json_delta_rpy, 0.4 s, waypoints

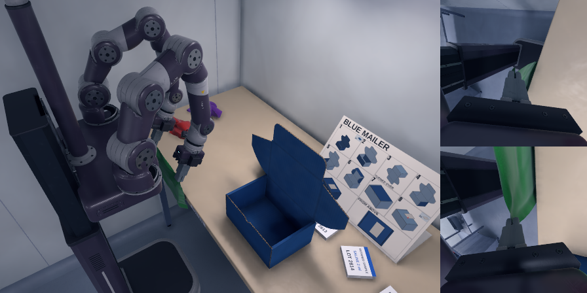R 214 -105 115, -50 -1 -87, 87 1 -50, 2. L 213 130 116, -50 0 -87, 87 -1 -50, 2. Base. Camera -64 -870 951, 38 65 -66, 85 -53 -3

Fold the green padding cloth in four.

{"right": {"position": {"x": 2.4, "y": 0.3, "z": -16.1}, "rotation": {"roll": -0.1, "pitch": 0.8, "yaw": 0.0}, "grip": 0.03}, "left": {"position": {"x": 2.3, "y": 0.4, "z": -16.4}, "rotation": {"roll": -0.1, "pitch": 0.8, "yaw": 0.0}, "grip": 0.03}, "base": {"forward": 0.0, "left": 0.1, "turn_left": 0.0}}
